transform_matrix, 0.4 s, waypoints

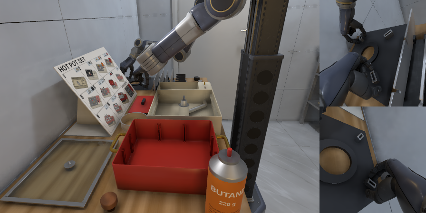R 582 -402 20, 14 -15 -98, 73 69 0, 29, tips 15 25 124, 24 69 126, 6 69 125, -10 40 66, -22 39 59. L 437 -249 18, 0 -1 -100, -69 73 0, 30, tips 15 -16 124, 15 -78 125, 6 -43 74, -10 -40 66, -21 -39 60. Base. Camera 210 845 399, 11 -89 -43, -99 -10 -5
right matrix: -0.672 0.726 0.145 0.582 0.710 0.688 -0.151 -0.402 -0.209 0.002 -0.978 0.020; gripper: 0.029; thumb: 0.015 0.025 0.124; index: 0.024 0.069 0.126; middle: 0.006 0.069 0.125; ring: -0.010 0.040 0.066; little: -0.022 0.039 0.059
left matrix: -0.725 -0.689 0.000 0.437 -0.689 0.725 -0.005 -0.249 0.004 -0.004 -1.000 0.018; gripper: 0.030; thumb: 0.015 -0.016 0.124; index: 0.015 -0.078 0.125; middle: 0.006 -0.043 0.074; ring: -0.010 -0.040 0.066; little: -0.021 -0.039 0.060
base: 0.000 0.000 0.000

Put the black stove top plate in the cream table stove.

right matrix: -0.672 0.726 0.144 0.582 0.710 0.688 -0.151 -0.402 -0.209 0.001 -0.978 0.020; gripper: 0.015; thumb: 0.015 0.033 0.124; index: 0.024 0.060 0.126; middle: 0.006 0.061 0.125; little: -0.021 0.039 0.060
left matrix: -0.725 -0.689 0.001 0.437 -0.689 0.725 -0.005 -0.249 0.003 -0.004 -1.000 0.018; gripper: 0.019; thumb: 0.015 -0.025 0.124; index: 0.015 -0.071 0.125; middle: 0.006 -0.043 0.075; ring: -0.010 -0.040 0.065; little: -0.021 -0.039 0.059
